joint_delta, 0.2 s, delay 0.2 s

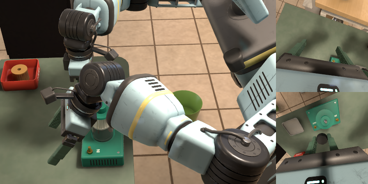R joints 129 -2 -82 60 -86 101 -108, 560 49 1003, 0 1 -100, 15 99 1, 35. L joints -34 131 78 101 -101 73 55, 627 272 1054, 57 2 -82, 3 -100 0, 100. Torso joints 363. Base. Camera 505 934 1786, -8 -74 -67, -99 11 0

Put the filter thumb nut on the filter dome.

R506471504507505502534492 B500500500
